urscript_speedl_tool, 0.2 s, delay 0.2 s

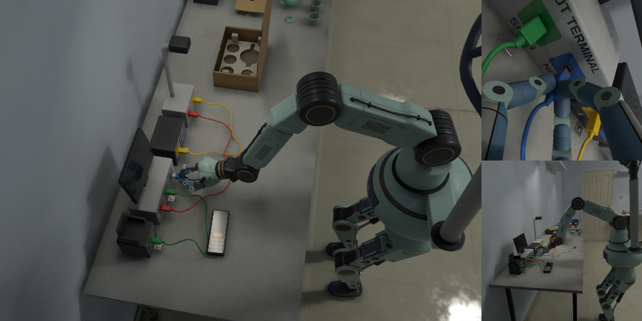R -183 1274 737, -85 50 17, -8 -44 90, 7, tips 0 -16 146, 2 1 144, -14 8 146. Base. Camera 1338, 1 85 53, 100 -1 0

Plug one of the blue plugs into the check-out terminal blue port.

speedl(in_tool([0.007, 0.011, 0.022, 0.00, 0.00, 0.00]), a=5)
rq_move(255)
set_thumb([0.000, 0.000, 0.000])
set_index([0.000, 0.000, 0.000])
set_middle([0.000, 0.000, 0.000])
set_base([0.000, 0.000, 0.00])
